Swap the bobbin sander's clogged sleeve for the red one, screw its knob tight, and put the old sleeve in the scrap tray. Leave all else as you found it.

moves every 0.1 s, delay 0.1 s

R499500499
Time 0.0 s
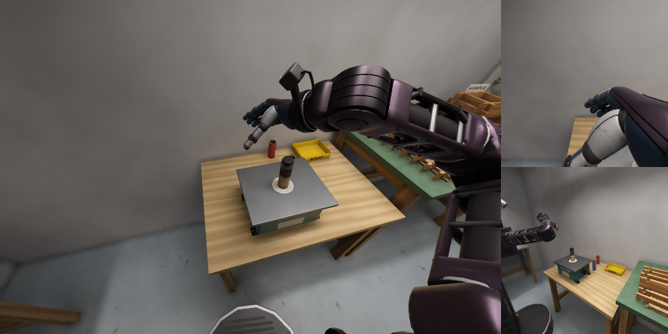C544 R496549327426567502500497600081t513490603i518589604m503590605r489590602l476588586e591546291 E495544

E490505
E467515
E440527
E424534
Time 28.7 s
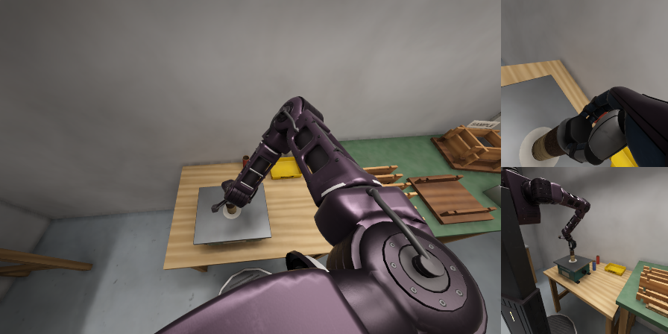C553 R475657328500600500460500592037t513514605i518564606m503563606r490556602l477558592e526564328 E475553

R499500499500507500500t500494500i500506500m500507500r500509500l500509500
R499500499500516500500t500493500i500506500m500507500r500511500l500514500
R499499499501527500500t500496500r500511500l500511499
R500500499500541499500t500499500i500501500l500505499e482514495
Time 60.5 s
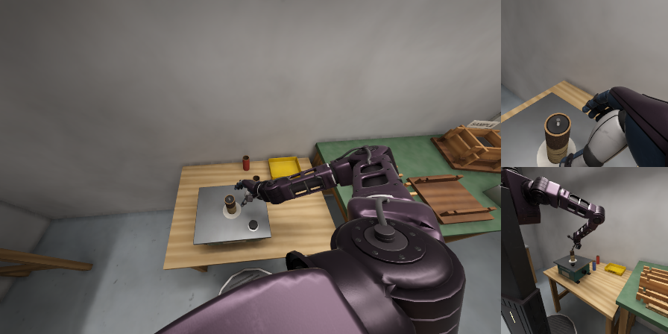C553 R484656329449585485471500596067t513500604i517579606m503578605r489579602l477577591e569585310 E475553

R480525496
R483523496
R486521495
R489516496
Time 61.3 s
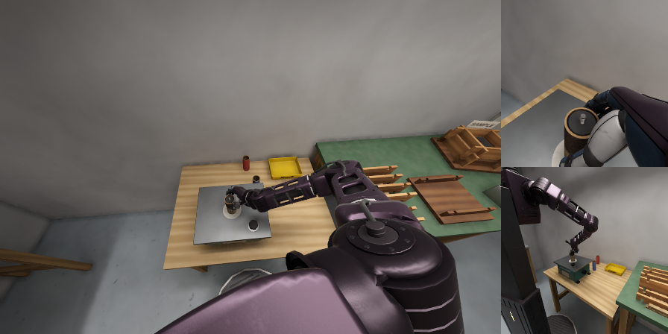C553 R475669328448584485472500596067t513500604i517579606m503578605r489579602l477577591e560595309 E475553

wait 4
R500500500t500512500i500489500m500488500r500488500l500488501
Rt500513500
Rt500512500i500490500m500488500r500488500l500488500
Rt500509500i500491500r500495500l500498499
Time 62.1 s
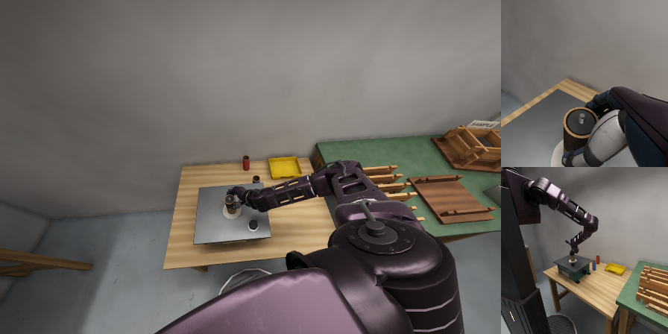C553 R475669328448584485472500596046t513510605i517569606m503568605r489568602l477566592e560595309 E475553

Rt500503500i500495500m500495500r500495500l500498500
Rt500498500i500499500m500499500r500495500l500498500
Rt500506499i500496499m501498499r500495500l500497500
Rt501515498i500493499m501497499
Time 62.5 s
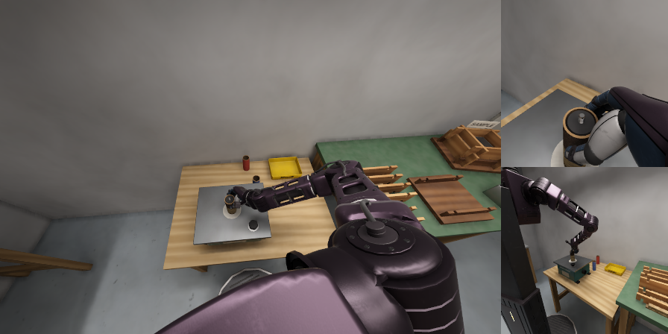C553 R475669328448584485472500596041t513511605i518565606m503564606r489562602l477563592e560595309 E475553

Rt501521496i500490498m500495499
hold
R499495499t502520496i499488498m500492499r500497500l500497500
R499488499
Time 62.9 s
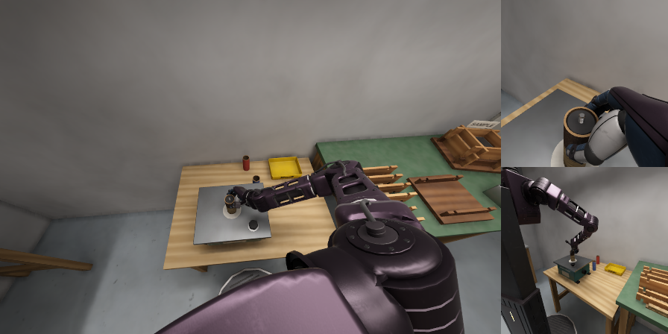C553 R475669328448584485472500596037t513515604i518565605m503564605r489559602l477561592e560595309 E475553

R500478499t502519496m501492498e505484508
R499467499
R499459499
R499457499
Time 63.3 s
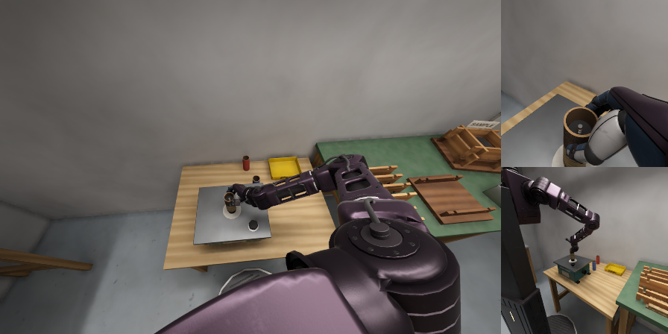C553 R475659328448584485472500596037t513514604i517564605m503564605r489557602l477559592e563588312 E475553

R499457499
R499457499e509474508
R499457499e508473508
R499458499e508475506
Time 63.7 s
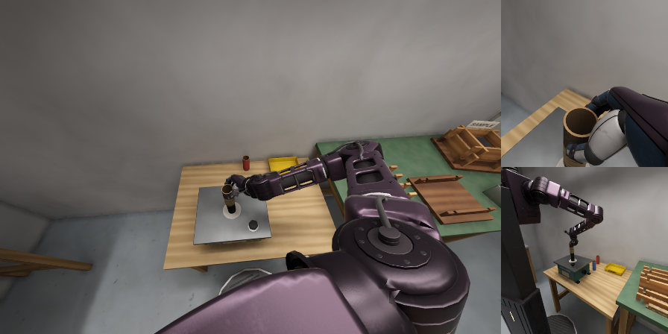C553 R475642328448584485473500596037t513514604i517564605m504564605r489557602l477559592e567578315 E475553

R499466499e506480504
R499482499e503489502
hold
hold
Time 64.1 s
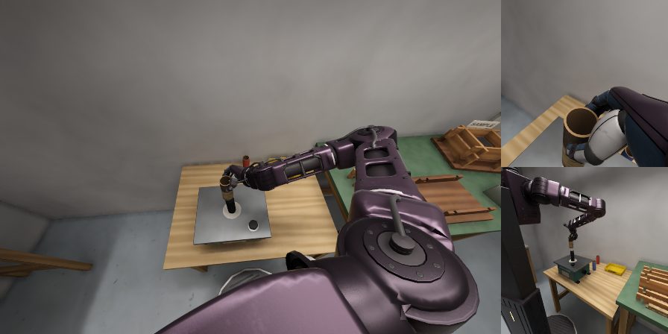C553 R475631328448584485472500596037t513514604i517564605m504564605r489557602l477559592e568572316 E475553

hold
hold
R483499509500506500500
R466499520500513499500
R455500526500517499500
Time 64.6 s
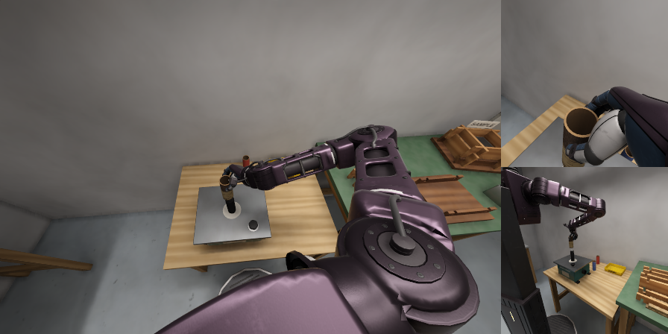C553 R471631331447584487477500597037t513514604i517564605m504564605r489557602l477559592e561575319 E475553

R454501526500517498500e447511514
R457503525500517498500e447510510
R460507524501518499500e446511506
R466517519501516499500
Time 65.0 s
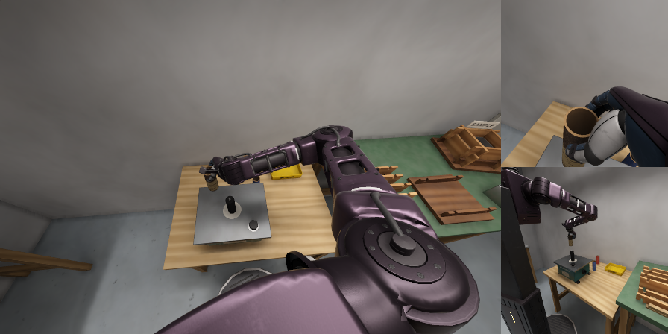C553 R455633342447585499500501600037t513514604i517564605m504564605r489557602l477559592e541579323 E475553

R472525515501512499500
R480535511
R488542506
R495546502e486522487
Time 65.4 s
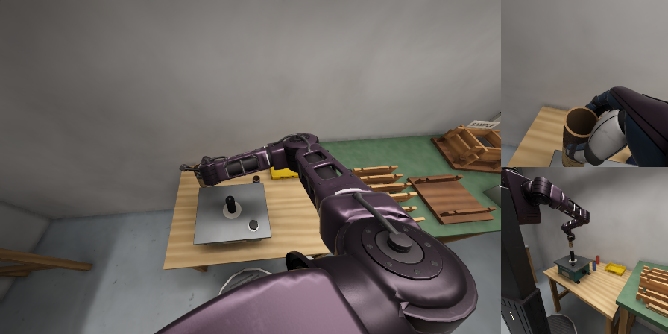C553 R445643348449586506513501599037t513514604i517564605m504564605r489557602l477559592e528587320 E475553

R499545499e488521487
R501545499e488522486
R501543498e488522485
R500533498
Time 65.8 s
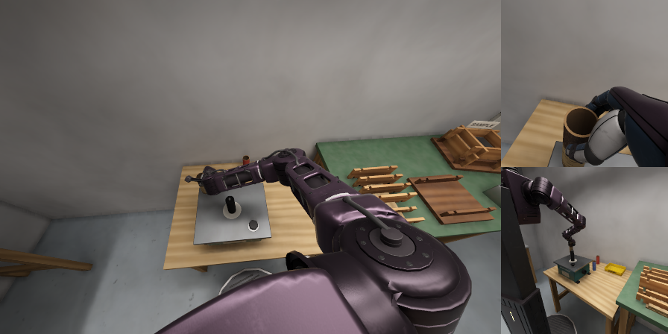C553 R444661349449585507513500599037t513514604i517564605m504564605r489557602l477559592e523596315 E475553

R499522498500501500500
R500511499
hold
hold
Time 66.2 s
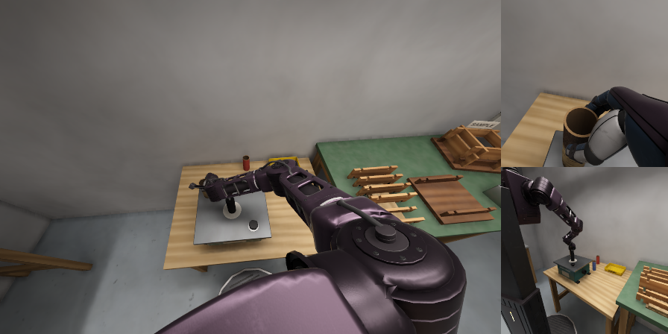C553 R444669349448585507514501599037t513514605i517564605m504563605r489557602l477559592e521599312 E475553

hold
R500501499500500500500
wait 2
Rt500510498i500494499m500497499
Rt501500500i500499500m500499500
Rt500498500i500502500m500502500r500502500l500502500
R500501499499501500500t500497500i500504500m500504500r500505500l500505500
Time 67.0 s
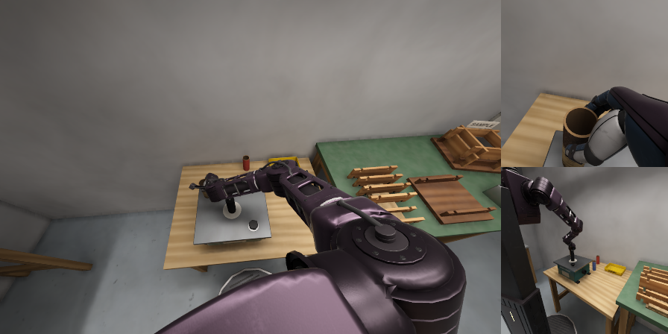C553 R444669349448585507514500599040t514512605i518565606m504564605r489557602l477559592e521599312 E475553

Rt499491500i500511500m500511500r500514500l500513500
R501497499500501500500t499484500i500516500m500516500r500522500l499520498
R508485498t499488500i500512500m500512500l500516497
R516471497501502500500i500505500
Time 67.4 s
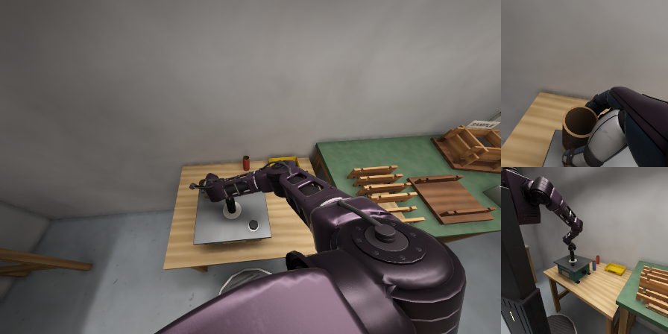C553 R445669349448585507515501599066t513500605i518579606m503577606r489575603l476577591e523598313 E475553

R523463500e531480516
R525461507501503501500t500501500e532477516
R527461519501504501500l499503499e530476514
R528462529500506501500e529475512
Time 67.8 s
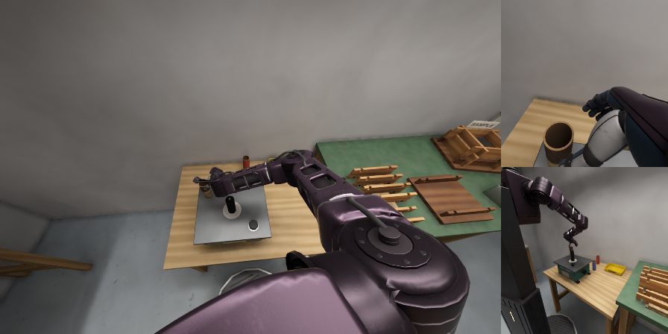C553 R454655350448585510519500598071t513498605i518581606m503580605r489581602l478578590e535590319 E475553

R528462536500506501500e527473511
R529463539501507502500e525474509
R529463539501507502500
R529464539501507501500
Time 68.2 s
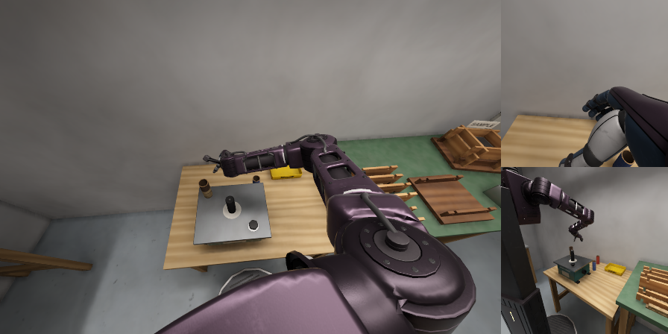C553 R466640365447584515527500596070t513498605i518581606m503580605r489581602l477581589e545580322 E475553

R528464539501506501500
R529463539501507501500
R529463538500507501500e515476503
R529463538500507501500e512475503
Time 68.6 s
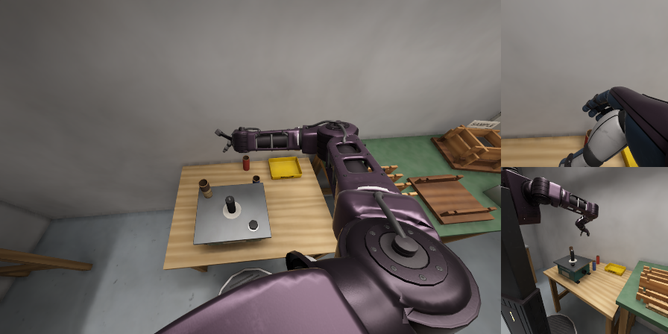C553 R477626381448583521536500593070t513498605i518581606m503580605r489581602l477581589e552571323 E475553

R528463539501507502500e508478503
R528464538501507501500
R529464538501507501500
R529463538501507501500
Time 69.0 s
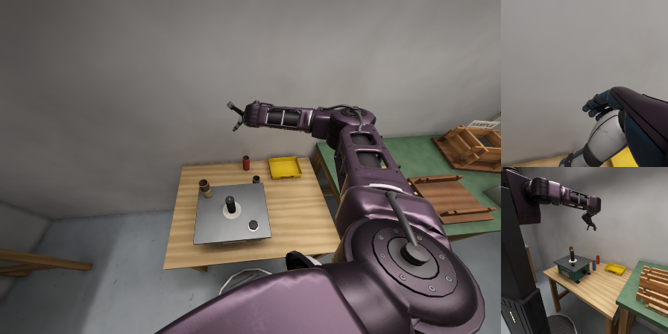C553 R489612397448582526545500589070t513498605i518581606m503580605r489581602l477581589e555564324 E475553

R529464538501507501500
R526466536501506501500
R517477523501504501500
R506490508
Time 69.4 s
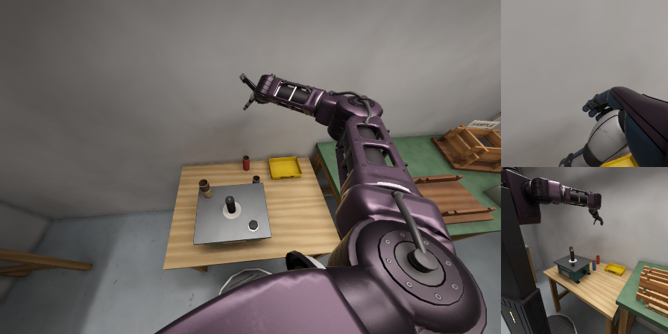C553 R500599412449580531552501585070t513498605i518581606m503580605r489581602l477581589e553559325 E475553

hold
hold
hold
hold
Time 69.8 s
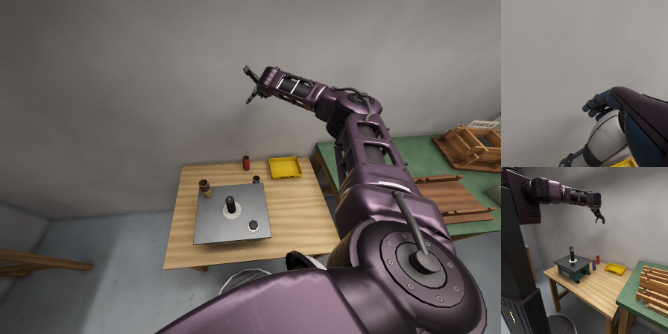C553 R501597413449580531553500585070t513498605i518581606m503580605r489581602l477581589e553559325 E475553

hold
R499501498
R499503498e500502500
R500507498e501505500
R500511499e500511500
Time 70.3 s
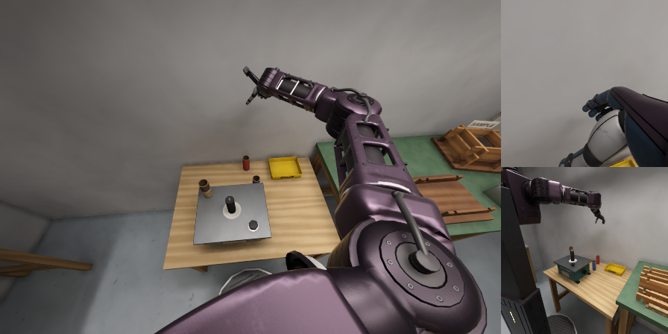C553 R501598413449580531553500585070t513498605i518581606m503580605r489581602l477581589e553559325 E475553

R500515499e501515500
R499517498e501518500
R499521498e501523500
R499523498e501526500
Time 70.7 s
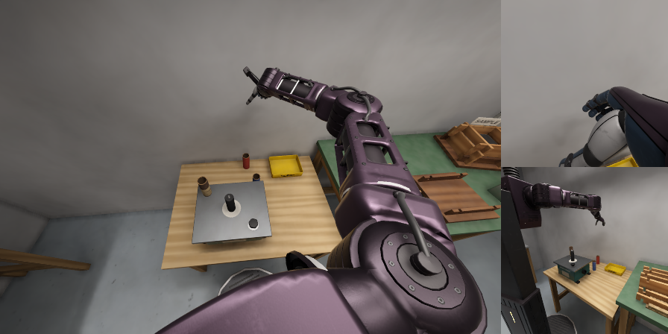C553 R501597413449580532553500585070t513498605i518581606m503580605r489581602l477581589e553559325 E475553

R499527498e500527500
R499529498e500528500
R500529499e500528500
R500527499e500527500
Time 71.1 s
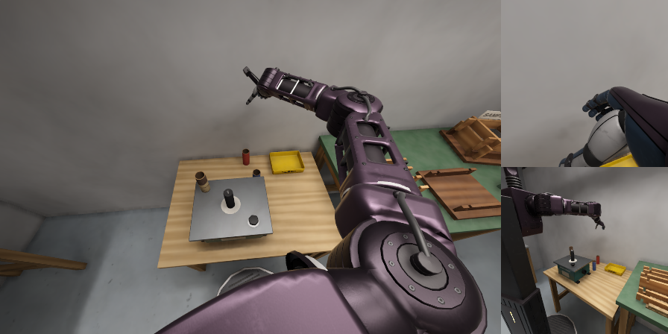C553 R501599413449580531553500585070t513498605i518581606m503580605r489581602l477581589e553560325 E475553

R500524498e501525500
R499524498e500525500
R499524498e500525500
R499524499e500525500
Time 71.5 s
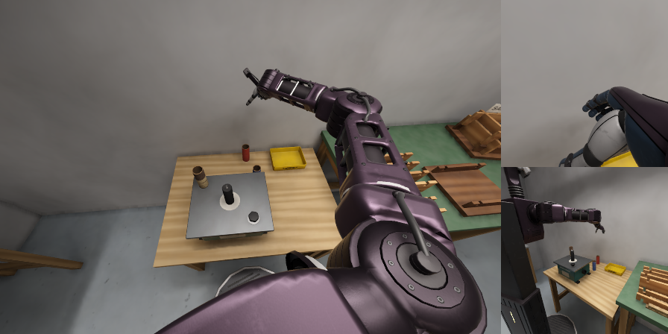C553 R501599413449580532553500585070t513498605i518581606m503580605r489581602l477581589e552560326 E475553

R500524499e501525500
R500524498e501525500
R500522498e501525500
R499523498e500525500
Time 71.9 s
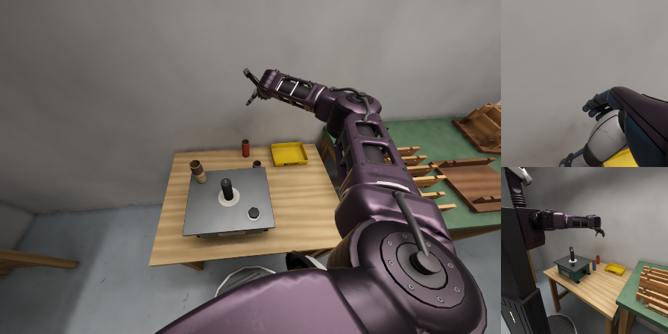C553 R501599413449580531553500585070t513498605i518581606m503580605r489581602l477581589e553560325 E475553

R499522499e500523500
R499524499e500524500
R500523499e501525500
R500525498e501526500
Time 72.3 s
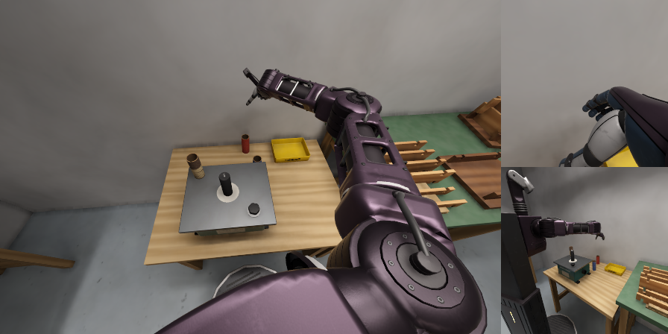C553 R501599413449580532553500585070t513498605i518581606m503580605r489581602l477581589e553560326 E475553

R500525498e501526500
R499523498e500525500
R499521499e500523500
R499522499e500523500
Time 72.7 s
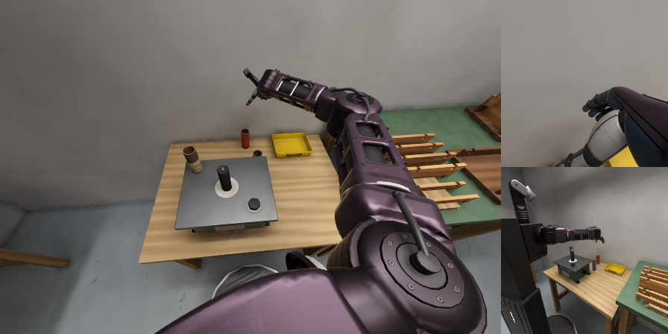C553 R501599413449580532553500585070t513498605i518581606m503580605r489581602l477581589e553560326 E475553

R500523499e500524500
R500522498e501523500
R500522498e501523500
R499522498e500524500
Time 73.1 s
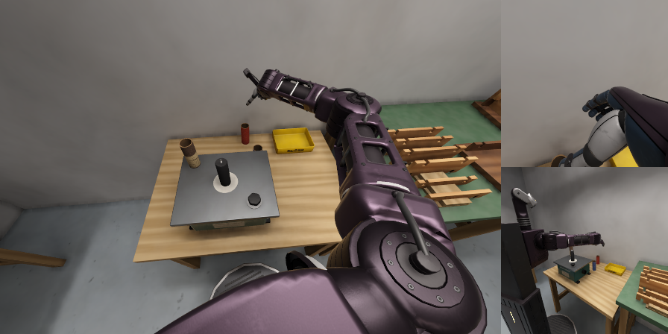C553 R501599413449580532553500585070t513498605i518581606m503580605r489581602l477581589e553560326 E475553

R499521499e500522500
R499521499e500522500
R500522499e500524500
R500520499e501522500
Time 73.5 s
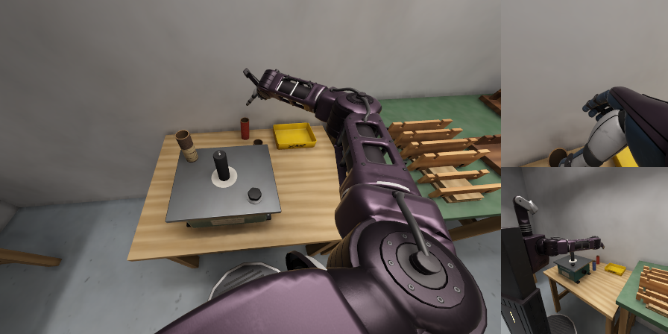C553 R501599413449580532553500585070t513498605i518581606m503580605r489581602l477581589e553560326 E475553

R500521499e501522500
R499523498e500524500
R499522498e500523500
R499520499e500521500
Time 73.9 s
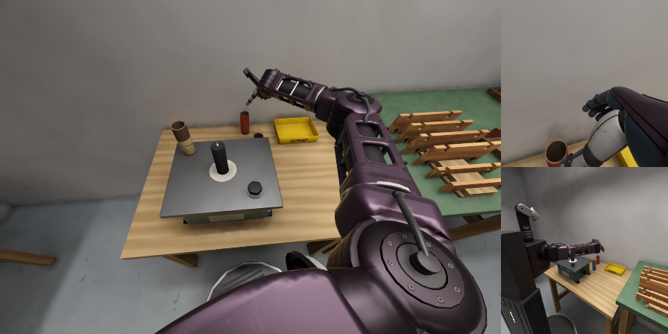C553 R501599413449580532553500585070t513498605i518581606m503580605r489581602l477581589e553560326 E475553

R500521499e500522500
R500520499e501521500
R500518499e501520500
R500516499e501520500
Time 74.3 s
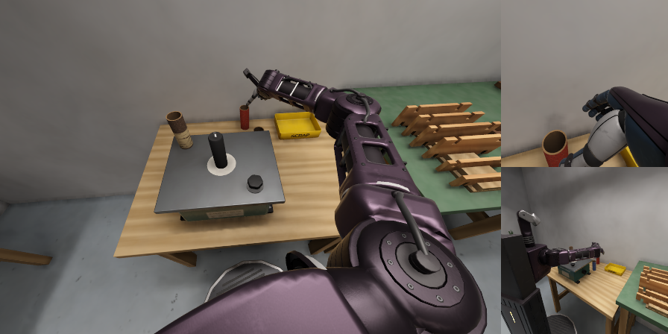C553 R501599413449580532553500585070t513498605i518581606m503580605r489581602l477581589e553559326 E475553

R500513498e501517500
R499509498e501512500
R499506499e500507500
Re499506500
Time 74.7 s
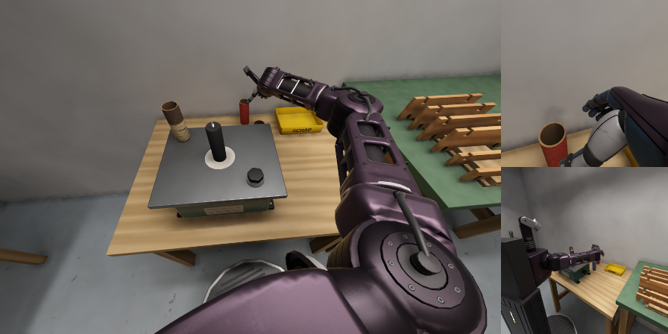C553 R501597413449580532553500585070t513498605i518581606m503580605r489581602l477581589e553557326 E475553

hold
hold
hold
hold
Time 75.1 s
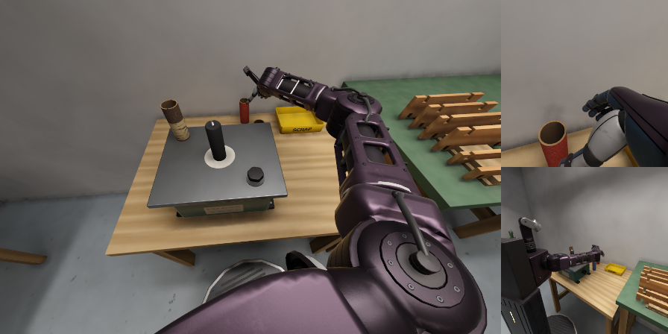C553 R501598413449580532553500585070t513498605i518581606m503580605r489581602l477581589e553559326 E475553

R491509504t500504500i500497500m500496500r500497500l500497501
R482518510
R478524512r500497500
R481524510i500502500m500499500
